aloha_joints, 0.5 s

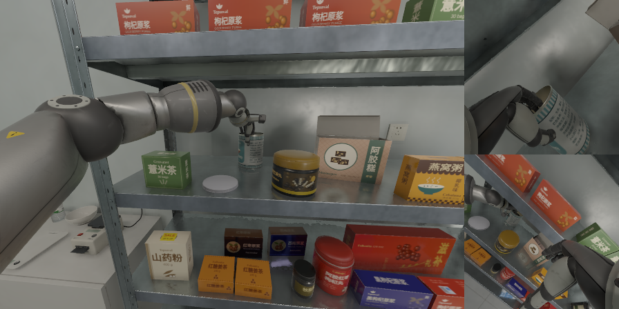R joints -2 141 58 71 124 -105 26, 338 -268 378, 0 0 -100, 100 0 0, 81, tips 13 -10 103, 18 89 104, 3 90 105, -11 90 102, -24 88 86. L joints 119 13 -105 62 78 -47 46, 727 -11 122, 41 -10 -91, -88 23 -42, 36, tips 13 -15 104, 18 -64 105, 3 -64 105, -10 -64 102, -23 -67 92. Torso joints 359. Camera 135 8 213, 97 8 -25, 8 -100 0
[2.079, 0.233, -1.832, 1.082, 1.359, -0.812, 0.810, 0.45, 0.013, -0.015, 0.104, 0.018, -0.064, 0.105, 0.003, -0.064, 0.105, -0.010, -0.064, 0.102, -0.023, -0.067, 0.092, -0.041, 2.458, 1.009, 1.245, 2.166, -1.833, 0.451, 1.00, 0.013, -0.010, 0.103, 0.018, 0.089, 0.104, 0.003, 0.090, 0.105, -0.011, 0.090, 0.102, -0.024, 0.088, 0.086, 0.359]

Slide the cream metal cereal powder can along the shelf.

[2.083, 0.232, -1.844, 1.083, 1.367, -0.807, 0.814, 0.33, 0.013, -0.020, 0.104, 0.018, -0.060, 0.105, 0.003, -0.059, 0.105, -0.010, -0.058, 0.102, -0.023, -0.066, 0.092, -0.041, 2.459, 1.009, 1.243, 2.167, -1.833, 0.450, 1.00, 0.013, -0.010, 0.103, 0.018, 0.089, 0.104, 0.003, 0.090, 0.105, -0.011, 0.090, 0.102, -0.024, 0.088, 0.086, 0.359]
